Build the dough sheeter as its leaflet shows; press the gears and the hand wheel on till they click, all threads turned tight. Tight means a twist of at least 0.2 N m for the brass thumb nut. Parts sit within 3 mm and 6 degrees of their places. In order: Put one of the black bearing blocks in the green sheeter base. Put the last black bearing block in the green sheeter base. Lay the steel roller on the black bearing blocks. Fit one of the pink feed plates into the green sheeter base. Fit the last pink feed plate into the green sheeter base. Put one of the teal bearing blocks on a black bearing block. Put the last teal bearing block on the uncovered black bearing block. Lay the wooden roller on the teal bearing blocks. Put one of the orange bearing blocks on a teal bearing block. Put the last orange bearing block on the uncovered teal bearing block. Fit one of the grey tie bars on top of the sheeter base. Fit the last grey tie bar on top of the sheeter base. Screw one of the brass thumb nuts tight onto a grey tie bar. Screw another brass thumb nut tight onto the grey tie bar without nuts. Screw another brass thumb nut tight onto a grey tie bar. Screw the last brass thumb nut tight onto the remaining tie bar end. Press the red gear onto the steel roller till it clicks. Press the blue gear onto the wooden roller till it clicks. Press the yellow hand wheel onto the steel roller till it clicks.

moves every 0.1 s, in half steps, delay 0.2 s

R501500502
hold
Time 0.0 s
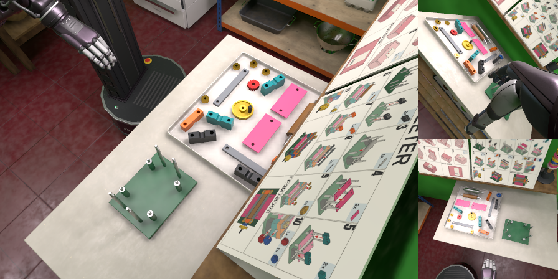C561 R424633391500600500592500461080t513490603i518589604m503590605r489590602l476588586e347620421

Ri501500500r500491501l500498501
Rm501500500r500464495l502480506
Ri502500500m502500500r502446473l505455497
Rr502456456l506448473
Rl504466460
hold
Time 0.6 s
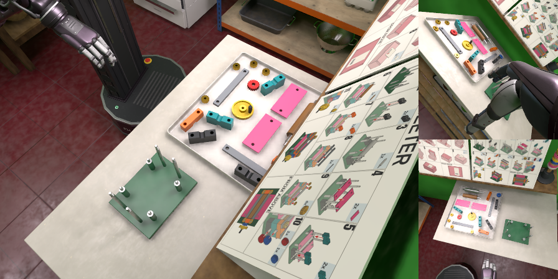C561 R424633391500600500592500461080t513490603i520589604m505590605r491537578l481543583e347620421

Rl500500488
Rr500500498l501500497
Rr500500498l501500498
R504500500
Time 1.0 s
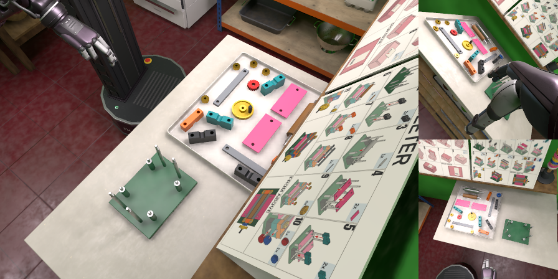C561 R424633391500600500592500461080t513489603i520589604m505590605r491533558l483532552e347620421

R507504497501502497500r500500498
R513508494503504496500e505510497
R515512490505506496500l500501499e509516496
R519514489505506493500e513518494
R524518486506508490500r500501499e513518494
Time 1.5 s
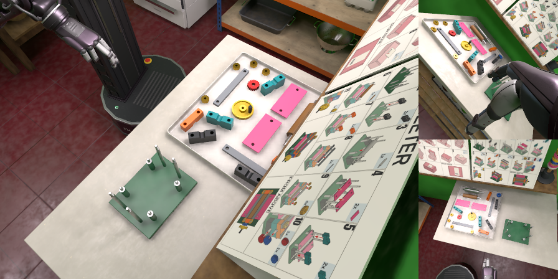C561 R426635390502600502591499459080t513489603i520589604m505590605r491533557l483532550e349621420

R528520484506508490500e516522492
R533524482508510489500e522528491
R539526479508510489500e526526490
R543528479508510489500e528524489
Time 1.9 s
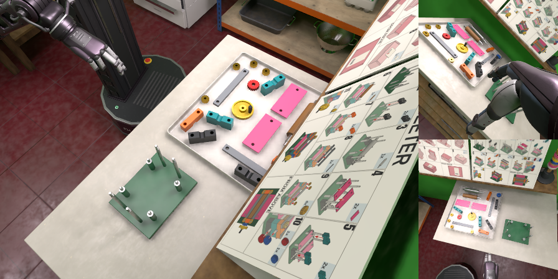C561 R432639386510599508588495452080t513489603i520589604m505590605r492534556l482533550e352625419

R548530479508510489500e531524487
R552528479508510489500e533522486
R558528477506510490500e540522485
R560528477504510489500e541518484
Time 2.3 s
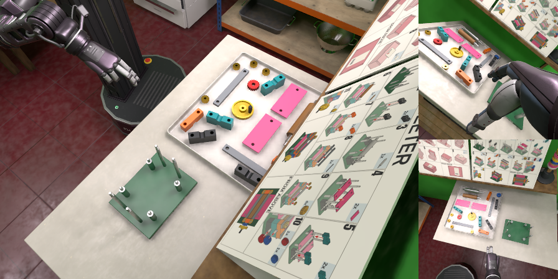C561 R442645382518598513584492446080t513489603i520589604m505590605r492534556l482533550e358630416

R563526478502510490500e546518484
R565524478501510493500e548514484
R565520478499510494500e548508484
R565518478497510495500e546502484
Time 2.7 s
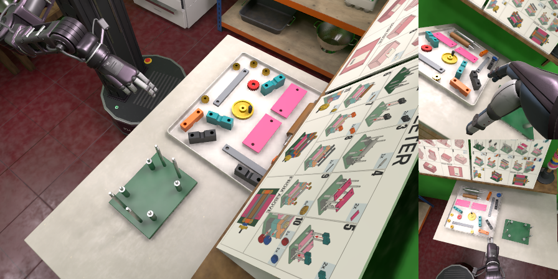C561 R453650377523596514580489441080t513489603i520589604m505590605r492534556l482533550e367633412

R564514476495510494500
R561508475493512495500e546492484
R555506476494512496500e544490485
R549502476496514497500e540486487
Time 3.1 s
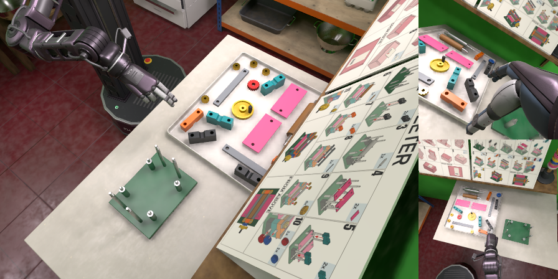C561 R466653372527596509575485436080t513489603i520589604m505590605r492534556l482533550e377632409

R543498479503518496500e539484488
R538496486510524497500e537480489
R534494492515528499500e538482491
R531490496519532498500e538478491
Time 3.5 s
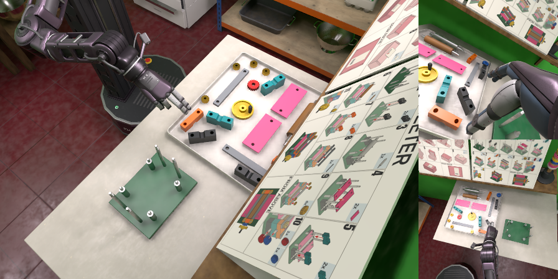C561 R476653367530595508565486425080t513489603i520589604m505590605r492534556l482533550e385629407

R528486498519534498500e536478492
R523480493516536497500e531470491
R520478490513534498500e526470494
R514476489510532497500e524472495
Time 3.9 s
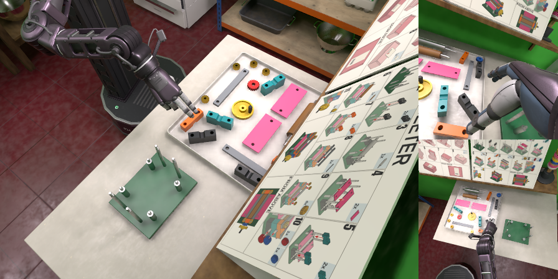C561 R481651366533593512548495412080t513489603i520589604m505590605r492534556l482533550e392624405

R512476488507530497500e521474497
R507474488505528496500e514476497
R505474487503526496500e513476498
R503476488503522496500e511480499
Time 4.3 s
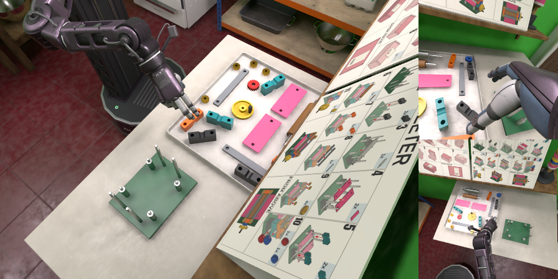C561 R484646363538592510528499404080t513489603i520589604m505590605r492534556l482533550e397618404

R501478488503518496500e511486499
R498484492501516497500e506488499
R499488494499512498500e506492499
R499490498499508498500e502490499
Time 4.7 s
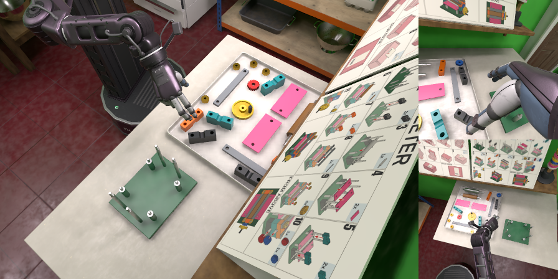C561 R484642360542591506513500401080t513489603i520589604m505590605r492534556l482533550e399615404

R500494500e500496500
hold
hold
hold
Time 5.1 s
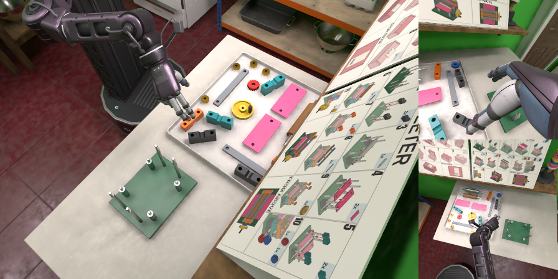C561 R484641359542591505511500401080t513489603i520589604m505590605r492534556l482533550e399614404

hold
hold
R500498504
R498498505
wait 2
R499498503
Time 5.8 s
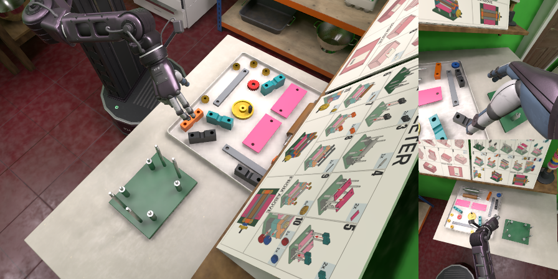C561 R484641360542591505511500401080t513489603i520589604m505590605r492534556l482533550e399614404

hold
R501502502t500506501i500492501m500493500
R501524502t500512501i500485501m500488500
R500550504t500513501m500488500
R499578503t500512500i500489500m500488500
R499596503t500512500i500489500m500488500
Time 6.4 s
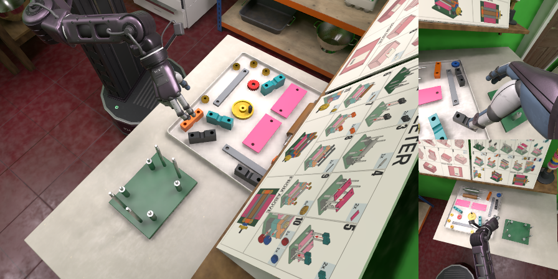C561 R484648360542591505511500401062t513501605i520575605m505578605r492534556l482533550e399615404

R499604503t500513500i500488500m500488500
R499602503t500503500i500500499m500498500
R499586503t501518497i499493499m500493498r500500498l500500499
R499562503t500503500i500497500m500495500r500500499l500500501
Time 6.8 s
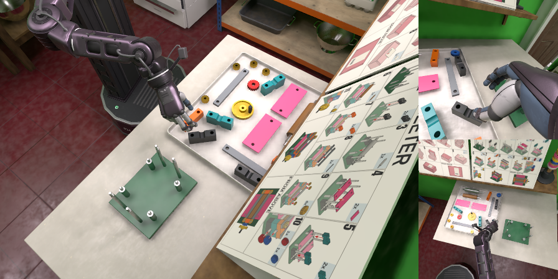C561 R484666360542591505511500401040t513513605i520565605m505567605r492534556l482533550e399622405

R499532503t500502500m500495500l500500501
Rt501513497i500493499m500493499l500499500
Rt500498500i501500500m500499500r500500501l500499500
R501498502i500502500m500501500
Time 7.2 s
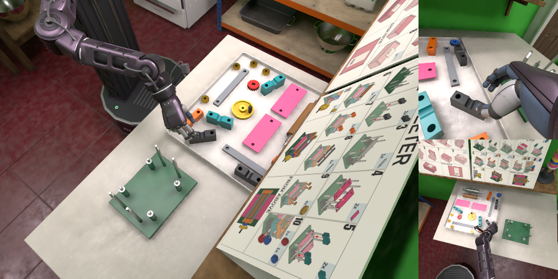C561 R484675360542591505511500401023t513524603i520559605m505560604r492534555l482533550e399625405

Ri500504501m500503501
Rl500501500
R501514502
R501540502
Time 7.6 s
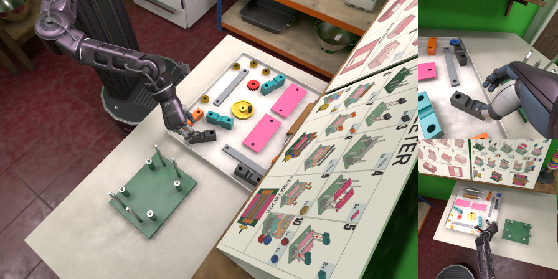C561 R484675360542591505511500401033t513517604i520562605m505562605r492534556l482532550e400625405

R502558504e513516505
R501560502
R499542503
R499520503
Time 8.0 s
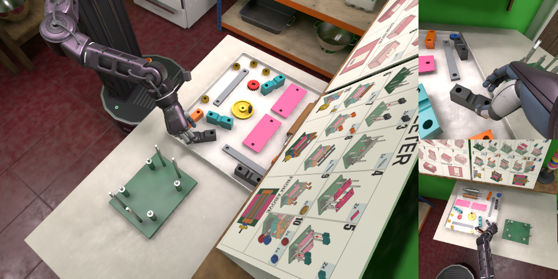C561 R484684360542591505511500401033t513516604i520562606m505562605r492534556l482533550e402628406

hold
R499498503
R499498503
Rt500505500i500494500m500495500
hold
Ri500494500m500495500
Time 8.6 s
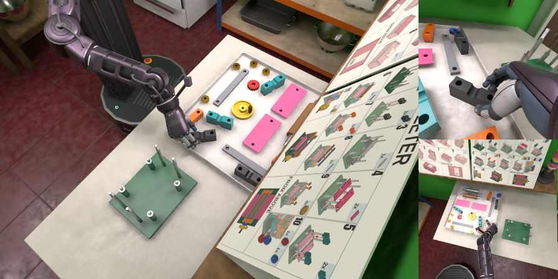C561 R484687360542591505511500401033t513517604i520562606m505562605r492534556l482533550e402629406

Rt500504500i500494500m500495500
Ri500494500m500495500
Rt500503500i500494500m500495500
Rt500499500i500499499m500497500
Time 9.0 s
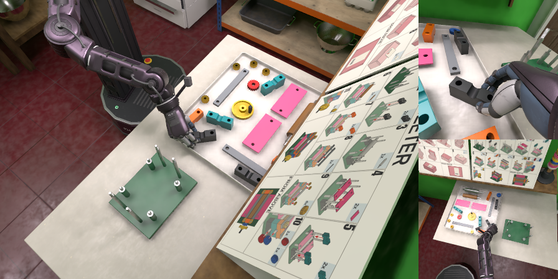C561 R484687360542591505511500401020t513522604i520555606m505555605r492534556l482533550e402629406

Rt500507499i499496499m500498499r500500499
Rt501514497i499494498m500496498r500500497l501500498
Rt501519495i499491498m500494497
R499494503t502517495i499491497
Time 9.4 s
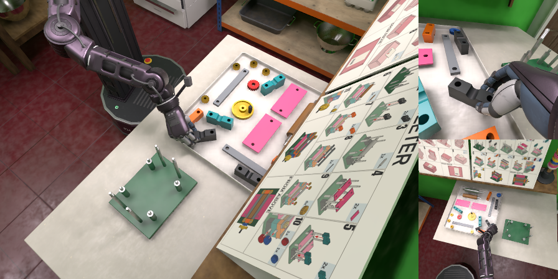C561 R484687360542591505511500401019t513521605i520553606m505553605r492534555l482533550e402629406

R499474503t502517495i499489497m499491497r500500498l501500498
R497448499r500500498
R489426492500504500500r500500498l500500498
R478414486500506500500
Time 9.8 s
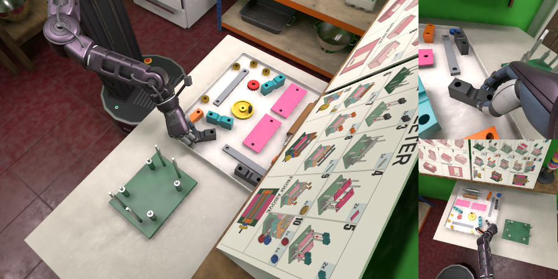C561 R484684360542591505511500401017t513523605i521552606m505553605r492534552l483533547e401628406

R464408475500510500500r500500498l500500498
R453408467500514500500
R445410460500516500500
R441416455500518500500r500501498l500501498
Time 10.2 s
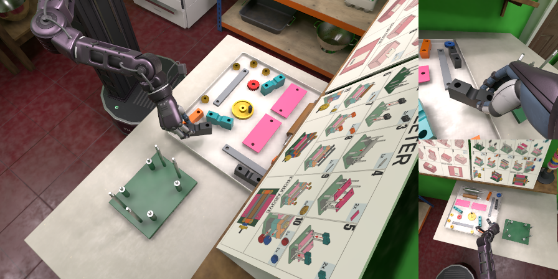C561 R479668356542591502506500400017t513523605i521552606m505553606r492533550l482533545e395621404

R434428450500520500500
R426440443500522500500
R419458439500524500500
R416470436498524501500
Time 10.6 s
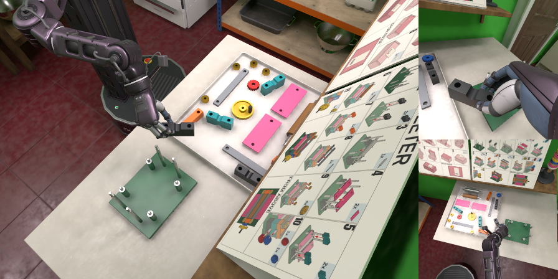C561 R467652346542591497493500400017t513523605i521552606m505553606r492534548l482534543e389616404

R415482435498526501500r500501499l500501499
R415488435500526500500
R415492435500526500500
R417492438498524501500
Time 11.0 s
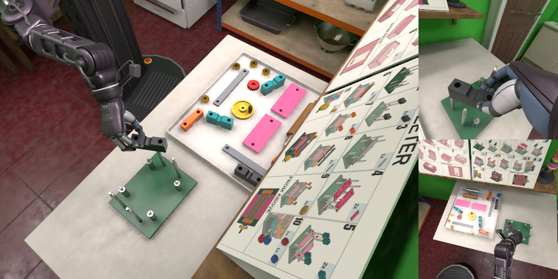C561 R450647332541591490476500403017t513523605i521552606m505553606r492535547l482535543e386614404

R432492451498520501500
R449494464500516500500
R473496482500510500500
hold
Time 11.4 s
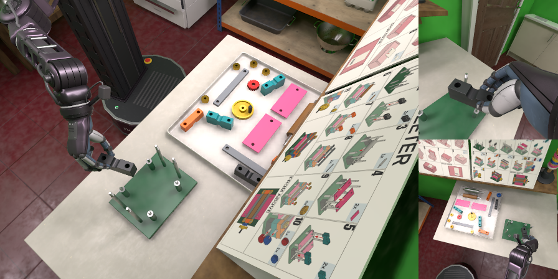C561 R435646320539591484461500408017t513523605i521552606m505553606r492535547l482535542e387613404

hold
hold
hold
B501500499
Rt503518494i497489496r499501500 B507503495
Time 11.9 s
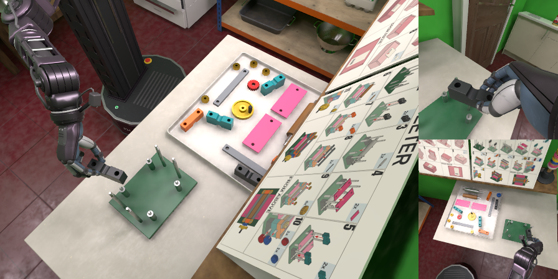C561 R432646318538591483458500409017t513523605i521552606m505553606r492535547l482535542e387613404

B519508488
R504498503 B532513479
B542516472
B551519466
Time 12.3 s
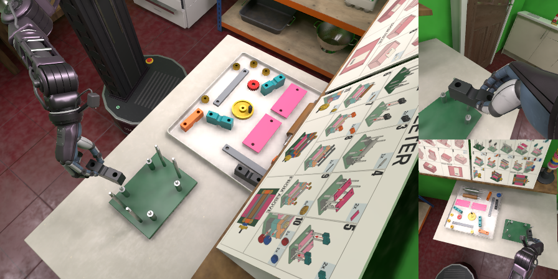C561 R432645317538591481455500410017t513523604i519552606m505552605r491536547l482535542e391613404

B556521463
B560522461
B559521461
B556520463
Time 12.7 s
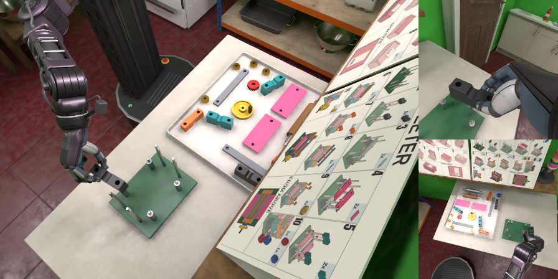C561 R435646313536591478447500415017t513523604i519552606m505552605r491536547l482535542e402613404

B548518467
B540516473
B529512480
B517507488
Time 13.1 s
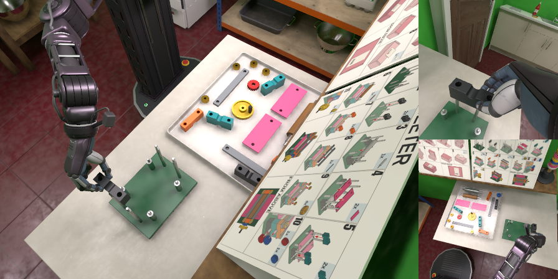C561 R437646308533591475439500421017t513523604i519552606m505552605r491536547l482535542e413613402

hold
hold
Rt501518495m500493497
hold
